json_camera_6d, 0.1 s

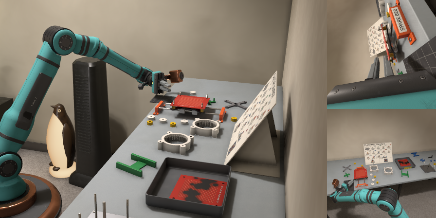R 24 -105 1989, 56 32 -77, -3 93 37, 13. Base. Camera 687, 2 -94 -35
{"arm": {"position": [0.024, -0.105, 1.989], "rotation": [-0.831, 0.186, -0.524, -0.026, 0.928, 0.372], "gripper": 0.013}, "base": [0.000, 0.000, 0.000]}

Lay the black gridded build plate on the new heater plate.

{"arm": {"position": [-0.017, -0.122, 2.042], "rotation": [-0.801, 0.202, -0.564, -0.021, 0.931, 0.364], "gripper": 0.013}, "base": [0.000, 0.000, 0.000]}
